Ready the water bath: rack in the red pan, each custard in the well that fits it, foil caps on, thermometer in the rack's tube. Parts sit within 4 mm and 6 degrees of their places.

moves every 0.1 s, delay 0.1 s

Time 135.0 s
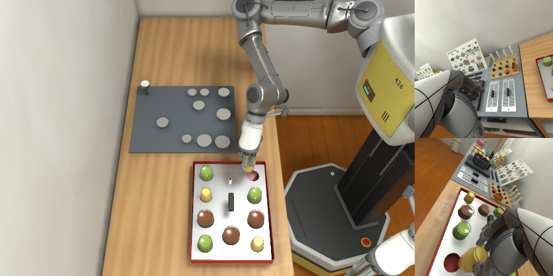C557 R537783414500600500467500406026t515527634i526569636m507570635r489547560e536719526 L594728309500600500586500551104t509510633i525388635m506387635r489387631e699659306

R509514498499499500500t501522494e502514495
R503509501t501522494
R501503501t500522494
Rt500522494
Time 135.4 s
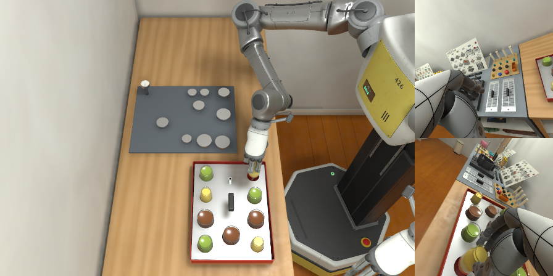C557 R541788412500600500468500405026t515527634i526569636m507570635r489547560e537725524 L593728310500600500586500551104t509510633i525388635m506387635r489387631e699659306

Rt500522494
Rt500522494
Rt500522494
R500499502t500522494
R500499503t500522494
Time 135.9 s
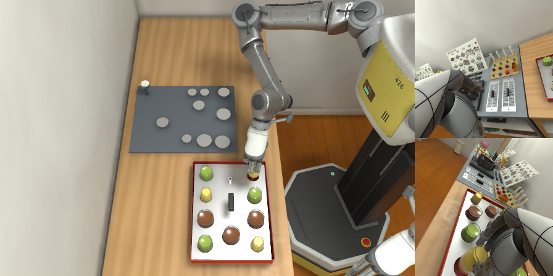C557 R541788412500600500468500405027t515527634i526569636m507570635r489547560e537725523 L594728310500600500586500551104t509510633i525388635m506387635r489387631e699659306

Rt500522494
Rt500522494
Rt500522494
Rt500522494
R501501501t500522494
R501505500t500522494
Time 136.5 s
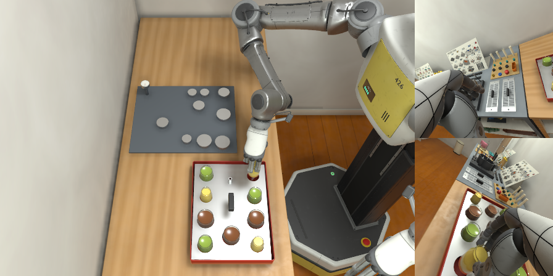C557 R541788412500600500468500405027t515527634i526569636m507570635r489547560e537725524 L594728310500600500586500551104t509510633i525388635m506387635r489387631e699659306

R502509500t500522494
R502511501t500522494
R501511501t500522494
R501511501t500522494
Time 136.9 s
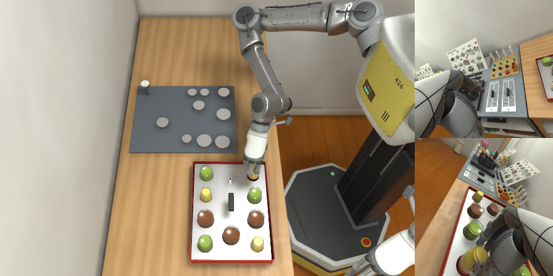C557 R541793412500600500468500405027t515527634i526569636m507570635r489547560e537727524 L594728310500600500586500551104t509510633i525388635m506387635r489387631e699659306

R501512501t500522494
R501514502500500500500t500522494
R500513502t500522494
R500509502t500522494
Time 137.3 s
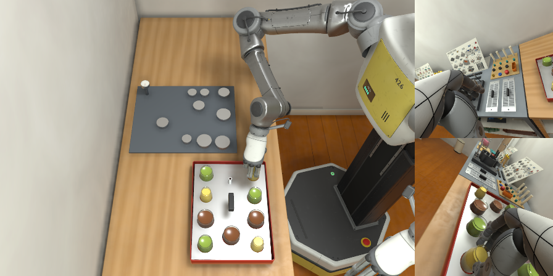C557 R541798412500600500468500405027t515527634i526569636m507570635r489547560e539732523 L594728310500600500586500551104t509510633i525388635m506387635r489387631e699659306

R501505501t500522494
Rt499522494
Rt499522494
Rt499522494
Rt499522494
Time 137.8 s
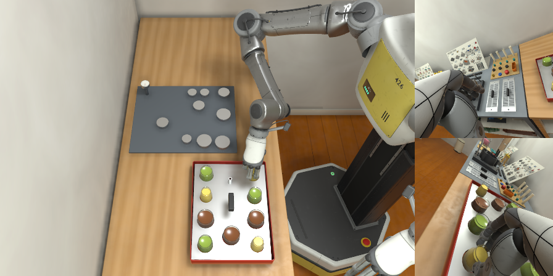C557 R541800412500600500468500405027t515526634i526569636m507570635r489547560e539734523 L594728310500600500586500551104t509510633i525388635m506387635r489387631e699659306

Rt499511497i499494498m500495498
Rt500501500i500499500m500499500
R500499501t500499500i500501500m500501500
hold
Rt500500499i500501500m500501500
Ri500501500m500501500
Rt499496500i500505500m500506500
Rt499493500i499510499m500509499r500498505
R501494501t498491501i500512500m500511500
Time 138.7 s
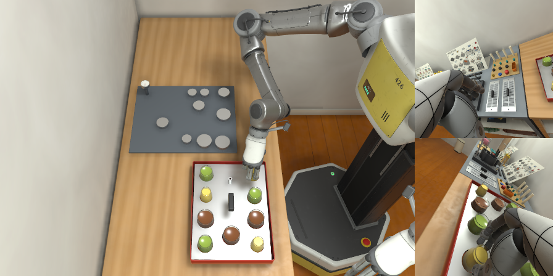C557 R541800412500600500468500405036t514523634i526574636m507575635r489547560e539734523 L594728310500600500586500551104t509510633i525388635m506387635r489387631e699659306

R501487501t498491500i500512500m500511500r500499506
R495483503t499491500i500511500m500511500r500499506
R485484505500501500500t498490500i500511500m500511500r500499505
R471488509500503500500t499491500i500510500m500510500r500499504e495477506
